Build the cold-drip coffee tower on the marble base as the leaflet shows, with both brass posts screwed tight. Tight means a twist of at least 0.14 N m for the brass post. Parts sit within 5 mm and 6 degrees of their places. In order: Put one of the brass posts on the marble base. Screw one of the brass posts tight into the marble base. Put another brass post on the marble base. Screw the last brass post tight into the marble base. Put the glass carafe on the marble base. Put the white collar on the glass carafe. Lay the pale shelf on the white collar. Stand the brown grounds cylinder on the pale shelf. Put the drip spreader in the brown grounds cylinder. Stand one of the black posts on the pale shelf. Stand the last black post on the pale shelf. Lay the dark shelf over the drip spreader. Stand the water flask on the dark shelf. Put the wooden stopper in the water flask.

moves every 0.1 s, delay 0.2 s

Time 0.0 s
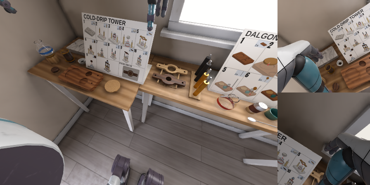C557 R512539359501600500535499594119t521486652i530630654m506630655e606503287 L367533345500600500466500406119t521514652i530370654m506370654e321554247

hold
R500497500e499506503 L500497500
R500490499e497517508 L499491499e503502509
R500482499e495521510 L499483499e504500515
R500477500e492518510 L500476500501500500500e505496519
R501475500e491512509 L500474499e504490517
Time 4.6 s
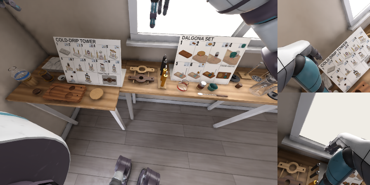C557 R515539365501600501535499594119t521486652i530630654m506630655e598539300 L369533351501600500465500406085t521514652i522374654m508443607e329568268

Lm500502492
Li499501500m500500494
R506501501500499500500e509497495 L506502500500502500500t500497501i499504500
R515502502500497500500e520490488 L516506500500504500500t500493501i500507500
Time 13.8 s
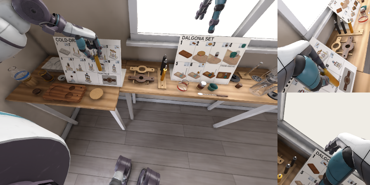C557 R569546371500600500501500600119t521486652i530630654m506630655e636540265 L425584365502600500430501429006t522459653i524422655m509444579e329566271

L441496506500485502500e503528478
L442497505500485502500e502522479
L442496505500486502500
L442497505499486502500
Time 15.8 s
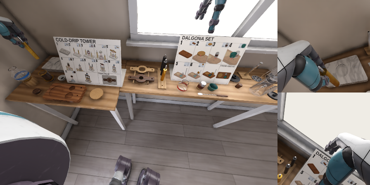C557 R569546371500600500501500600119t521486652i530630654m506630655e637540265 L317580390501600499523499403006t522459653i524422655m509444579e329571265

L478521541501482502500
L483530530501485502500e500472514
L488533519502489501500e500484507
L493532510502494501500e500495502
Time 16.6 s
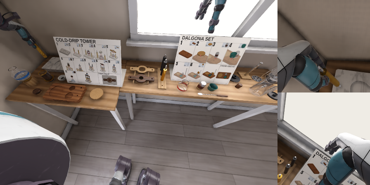C557 R569546371500600500501500600119t521486652i530630654m506630655e637540265 L305599412501600499552499415006t522459653i524422655m509444579e329554275

hold
hold
hold
L500500500
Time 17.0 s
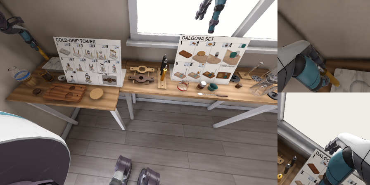C557 R569546371500600500501500600119t521486652i530630654m506630655e636540265 L305601412500600500552500415006t522459653i524422655m509444579e329555275

L500501499501500501500t503484495i502518494
L500502497502500501500
L499503496
L499502497502500500500
R500500500 L500501498
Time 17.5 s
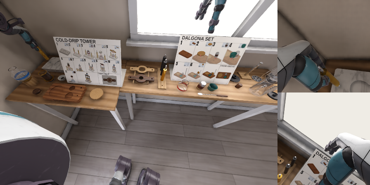C557 R569546371500600500501500600119t521486652i530630654m506630655e637540265 L305602411499600502552502415006t523459653i523422654m509444579e328558273

L500502497502500501500
L500503497502500501500
L499503497
L500502499502500500500
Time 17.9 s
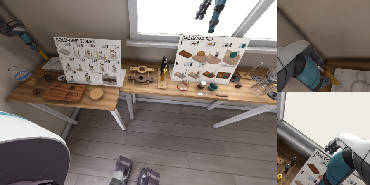C557 R569547371500600500501500600119t521486652i530630654m506630655e636540265 L304603410498600505552505415006t523459653i523422654m509444579e328562271

L500503499
L500505499501500501500
L500504500501500501500
L500505500
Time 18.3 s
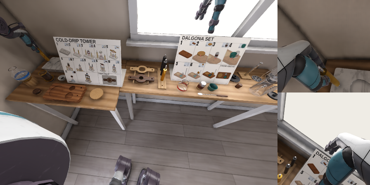C557 R569546371500600500501500600119t521486652i530630654m506630655e636540265 L304605410498600506552506415006t523459653i523422654m509444579e328564270

L500505500
L500506500t501484495
L500506500
L500506500
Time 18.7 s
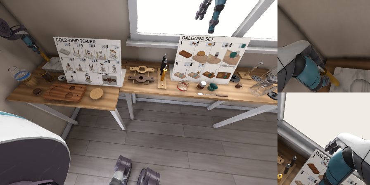C557 R569546371500600500501500600119t521486652i530630654m506630655e636540265 L304607410497600507552507415006t523459653i523422654m509444579e329565269

L500505500
L500505500
L500504500
L500499500
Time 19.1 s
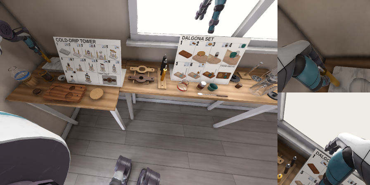C557 R569546371500600500501500600119t521486652i530630654m506630655e636540266 L304609410497600507552507415006t523460653i524423654m509444579e329566269

hold
Lt500483495
hold
hold
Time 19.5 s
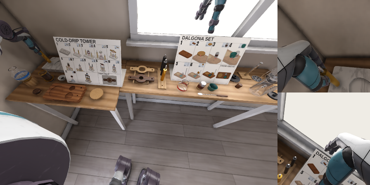C557 R569546371500600500501500600119t521486652i530630654m506630655e636540265 L304609409498600507552507415006t523460653i524423654m509444579e329566269

hold
L501500503497507499500t500482495i503519494
L501500505493515498500t500481494
L501500504494525499500t501481494e499478511
L501500502497532500500t503481494
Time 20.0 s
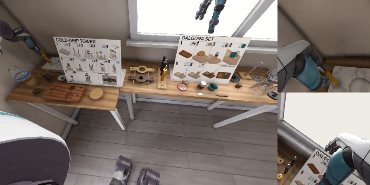C557 R569546371500600500501500600119t521486652i530630654m506630655e636540266 L305609410499600504547504412006t521460653i524423654m509444579e329562272

L501499501500534500500t504482495i502515495
L501499501501529499500t504483495
L501499501500523499500t504484496i502514496
L502500500500520500500i502513496
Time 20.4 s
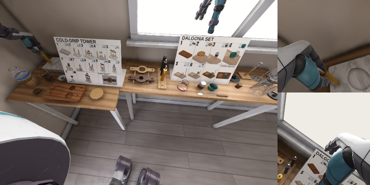C557 R569547371500600500501500600119t521486652i530630654m506630655e637541266 L305609411499600500506500400007t520461653i524424654m509444579e329558275

L502500500500520500500t504485496
L501500500500519500500t504485496i502512497
L501499500499512500500t505486496i502511497
Lt504486496i502510497
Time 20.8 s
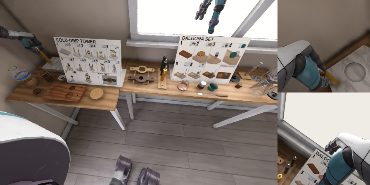C557 R569547371500600500501500600119t521486652i530630654m506630655e637540266 L305609411500600501477501403007t520461653i524424654m509444579e330553280

Lt503487497i501509497
Lt503488497
L502500499500498500500t502492498i501506498
L502500500500492500500t501498500i501502500
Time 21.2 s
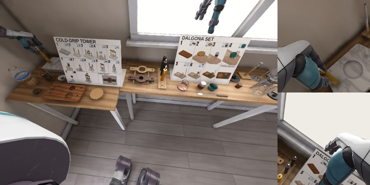C557 R569547371500600500501500600119t521486652i530630654m506630655e637540265 L305609411500600501470501405007t521461654i524424654m509444579e331551281

L502501501499485500500t500501500i501500500
L501501501499476500500i500499500
L501501500499469500500t501500500
L500501499500465500500t501500500i499498500
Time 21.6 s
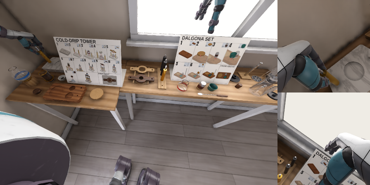C557 R569547371500600500501500600119t521486652i530630654m506630655e637540266 L305609411500600500488500401010t519464654i524423654m509444579e330555278

L499499499501464500500t501502499i499496500
L499500499501463501500t502506499i499494500m500500502
L500500500500462501500t501505499m500502508
L501500500500460501500t501503500m500500507
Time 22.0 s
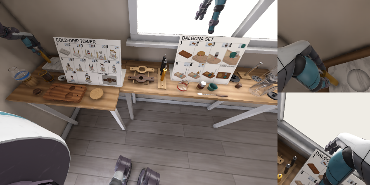C557 R569547371500600500501500600119t521486652i530630654m506630655e636541266 L305609411501600500531500405013t520465653i523420654m509444579e328558273

L501500500500458501500m500500507
L500500499500457501500t500499500m500499505
L500499499500458501500m500500503
L500499499499460501500t500499500m500500503e518430541
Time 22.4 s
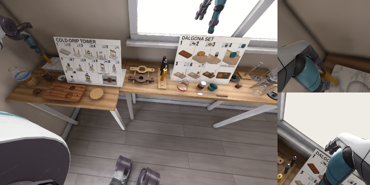C557 R569547371500600500501500600119t521486652i530630654m506630655e636540265 L305610410501600500577499436019t521469653i523416654m509445587e329548279

L501499499499462501500m500500502
L502500500499462501500m500500502
L501501500499462501500m500500502
L502501501498462501500e544471552
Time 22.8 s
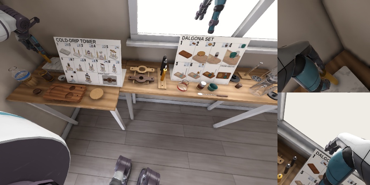C557 R569547371500600500501500600119t521486652i530630654m506630655e636540266 L305609410501600501600499493017t521468653i523416654m509445591e338524295

L502501501498472501500m500501502
L502499502499487501500e520490520
hold
hold
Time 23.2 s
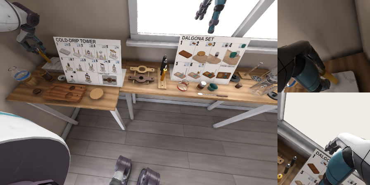C557 R569547371500600500501500600119t521486652i530630654m506630655e636540265 L305609410501600501595499530017t521468653i523416654m509446593e350517310

hold
L500500500
L500500500t500498500
L499500499t500495500i500503500
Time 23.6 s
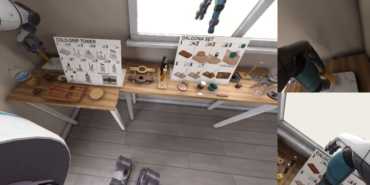C557 R569546371500600500501500600119t521486652i530630654m506630655e637540266 L305609410500600501595499530017t521468653i523416654m509446593e351516311

L497500498
Lt500496500
L499500499500502500500t500496500i500503500
L500500500500508500500t500501500i500503500
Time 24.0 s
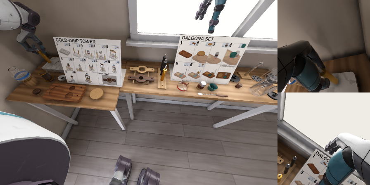C557 R569546371500600500501500600119t521486652i530630654m506630655e636540266 L304609409500600500595500530011t521464653i523418654m509446593e350516310

L499500500500516500500i500503500
L498500500500527500500i501503501e468521462
L498500500501536500500t501493499i501505499m500500499e458540450
L497500500501540500500t501482495i502515495m500500496
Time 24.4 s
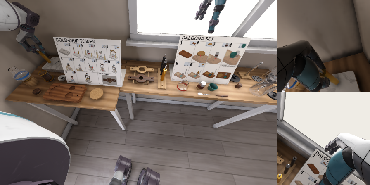C557 R569547371500600500501500600119t521486652i530630654m506630655e636540265 L304609409500600500599500515010t521464653i523421655m509446593e343519302

L499499501501542500500t503471491i504524491m500501496
L500500502501544500500m500501496e475568452
L501500503502545500500t502472491m500500496e483557460
L499499502502544500500t504475492m500500496
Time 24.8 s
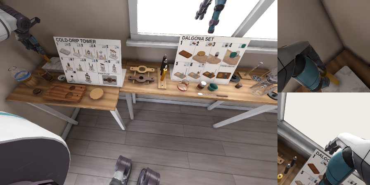C557 R569546371500600500501500600119t521486652i530630654m506630655e637540266 L305609410500600499591500459005t522461653i524425654m509446590e330541282

L500499502501543499500t505478493i503519493m500500496e494521478
L501499503501540499500t504480494i502517494m500500496e497509487
L502499502501537499500t504482495i502515495m500500496
L502500502501535499500t504484495i502513496m500500496
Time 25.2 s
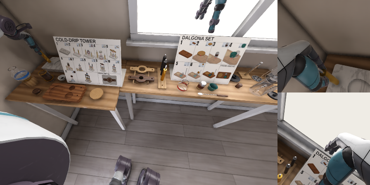C557 R569546371500600500501500600119t521486652i530630654m506630655e637540266 L304610410499600499544500410005t520461653i524424654m509446584e327551273

L502500502501533499500t504485495i502512496m500500497
L502499501500531499500t505485496i502511497m500499497
L503500501500529499500i502512496
L503500501500528499500t505483495i502514495m500498499
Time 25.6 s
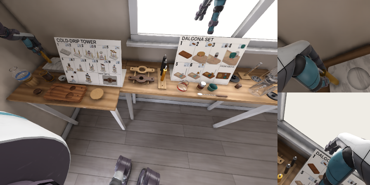C557 R569547371500600500501500600119t521486652i530630654m506630655e637541266 L305610411499600500504500400006t520461653i524424654m509446580e328551276

L503499501500521499500t505482495m500499499
hold
L503499501500503500500t505480494i502514495
Lt505479493i502515495
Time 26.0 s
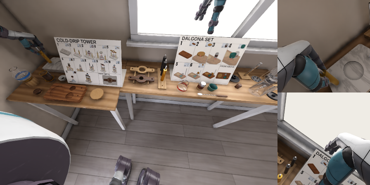C557 R569547371500600500501500600119t521486652i530630654m506630655e637541265 L305610411500600501471500404007t520462653i524425654m509444579e330542282

hold
L501500500500500500500
hold
hold
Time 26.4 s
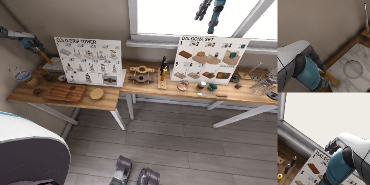C557 R569547371500600500501500600119t521486652i530630654m506630655e637541266 L305610411499600501470501405007t520461653i524425654m509444578e330542282

hold
hold
L502499501499493499500t503488497i501509497
L503499500499485499500t500499500i500501500
L503499500499475499500t500501500i500499500
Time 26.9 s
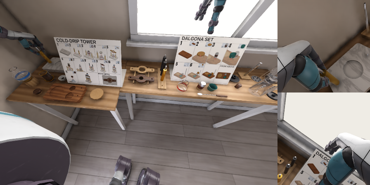C557 R569547371500600500501500600119t521486652i530630654m506630655e637541265 L304610411499600501472501404007t520462653i524425654m509444578e330543281

L501499500500469499500
L500499500500466500500t502500500i500499500
L500500499500464500500t502500500i500499500
L500500500500463501500t502503500i499495500
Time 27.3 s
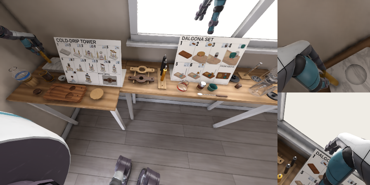C557 R569547371500600500501500600119t521486652i530630654m506630655e637541265 L305610411501600500505500400010t519465653i524424654m509444578e328553274

L499501500500462501500i499496500
L499500500500460501500
L499501499500458501500i500499500m500501504
L500500499500457501500t500501500i500498500m500501507
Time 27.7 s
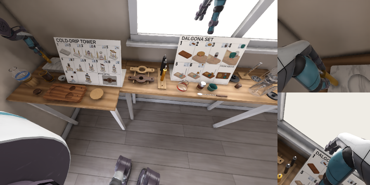C557 R569547371500600500501500600119t521486652i530630654m506630655e637541266 L304610411501600500553500415015t521467653i523419654m509444578e328551274

L501500499499454501500m500500507
L500500499499450501500i500498501m500500508
L500500499499449501500m499500506e534442558
L501500498498450501500m499500506
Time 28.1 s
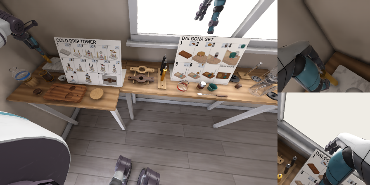C557 R569547371500600500501500600119t521486652i530630654m506630655e637541266 L305610410501600501593499462016t521468653i523417654m509445585e333534288

L502500499498455501500t501500500m500500503
L502499500499471501500m500500502
Li499500500m500500501
Lm500500501
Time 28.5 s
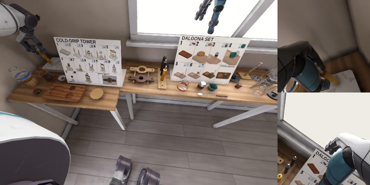C557 R569547371500600500501500600119t521486652i530630654m506630655e636541265 L304610410501600501597499526017t521468653i523416655m509446592e347521307

hold
L500500500
Li500502500
Lt500496500i501505500
